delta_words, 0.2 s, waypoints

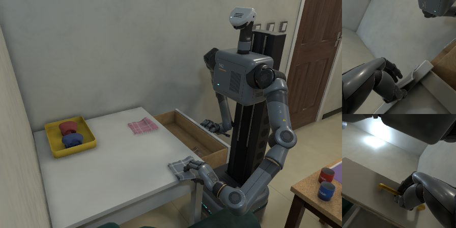R 202 782 1286, -67 18 -72, -17 -98 -9, 0, tips 17 45 121, 24 54 124, 6 47 123, -13 48 120. L 92 691 808, -64 53 56, 27 84 -47, 30, tips 17 -23 124, 26 -70 124, 6 -69 125, -15 -69 121. Base. Camera 1477, 0 46 89, 100 0 0

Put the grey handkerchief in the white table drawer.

R right 2 up 2 tipaway 0t504525487i499483492m500494497r500498499 L right 1 up 3 tipaway 0 close 7t500496500i500504500m500505500r500505500 B500500500
